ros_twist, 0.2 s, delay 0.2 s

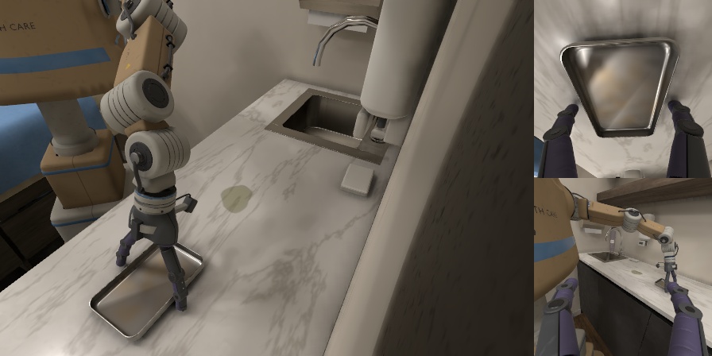R 282 -109 1125, 2 100 -7, 100 -2 7, 126, tips 0 -74 146, 0 74 147. L 604 237 928, 23 -25 -94, 75 67 0, 126, tips 0 75 146, 0 -74 146. Camera 929 341 1400, -73 23 -64, 28 96 3

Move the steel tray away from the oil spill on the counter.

right_twist: {linear: {x: 0.000, y: 0.000, z: 0.000}, angular: {x: 0.00, y: 0.00, z: 0.00}}
right_gripper: {position: 0.126}
right_thumb: {thumb_x: 0.000, thumb_y: 0.000, thumb_z: 0.000}
right_index: {index_x: 0.000, index_y: 0.000, index_z: 0.000}
left_twist: {linear: {x: 0.000, y: 0.000, z: 0.000}, angular: {x: 0.00, y: 0.00, z: 0.00}}
left_gripper: {position: 0.119}
left_thumb: {thumb_x: 0.000, thumb_y: -0.060, thumb_z: 0.000}
left_index: {index_x: 0.000, index_y: 0.059, index_z: 0.000}
